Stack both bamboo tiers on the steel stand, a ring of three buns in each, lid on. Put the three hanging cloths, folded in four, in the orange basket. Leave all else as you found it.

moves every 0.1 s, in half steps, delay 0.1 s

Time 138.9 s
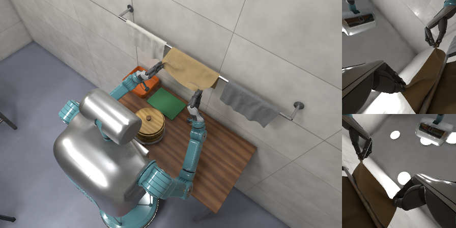C560 R550730410530450581439424476000t514541625i519550625m505550625e534802315 L504726446579455543499568573000t513458625i522451625m504452626e409799419

R496470496498500502500 L496474494
R496454492 L494458492498500502500
R493446488496500502500 L493450490496500502500
R493440488496500502500 L493446488496500502500
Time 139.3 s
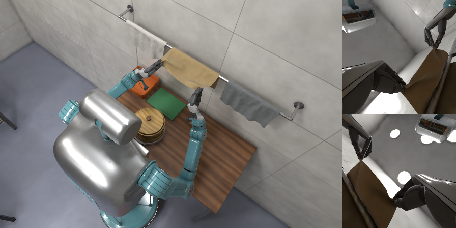C560 R549720409531452582440423478000t514541625i519550625m505550625e537801316 L502717444579458544498570571000t513458625i522451625m504452626e409796423

R493438488496500502500 L493444488496500502500
R493440490 L493444490496500502500
R493440490498500504500 L493444490
R495438490496500504500 L493444490498500502500
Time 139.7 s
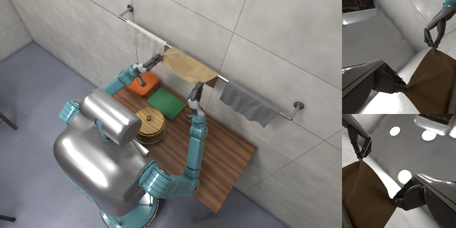C560 R548709407532454583442421479000t514541625i519550625m505550625e543797319 L501706442580460545497571570000t513458625i522451625m504452626e409790431

R495438490496500502500 L494444492496500504500
R496440492496500502500 L496444492494500504500
R496440492496500504500 L496444492494500502500
R496438492494500504500 L496444492494500504500
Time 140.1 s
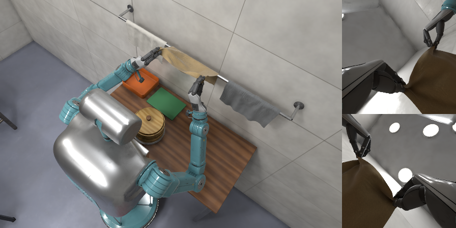C560 R547696405533458585444419482000t514541625i519550626m505550625e550791324 L500695441581463546495574567000t513458625i522451625m504452626e409780440

R496438492494500504500 L496442492494500504500
R496438492494500504500 L496442492494500504500
R496438492494500504500 L496442492494500504500
R496438492494500504500 L496440492496500504500
